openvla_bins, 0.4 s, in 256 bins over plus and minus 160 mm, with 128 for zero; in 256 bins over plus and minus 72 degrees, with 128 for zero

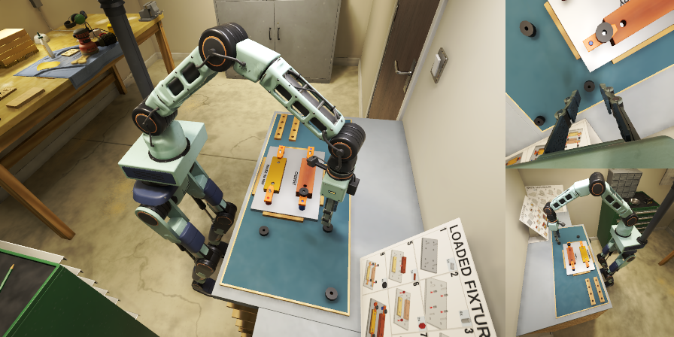R 232 133 805, 7 69 72, 49 -65 57, 47. Base. Camera 786, -8 -69 -72

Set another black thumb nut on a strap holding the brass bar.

131 145 142 127 123 123 87 128 128 128
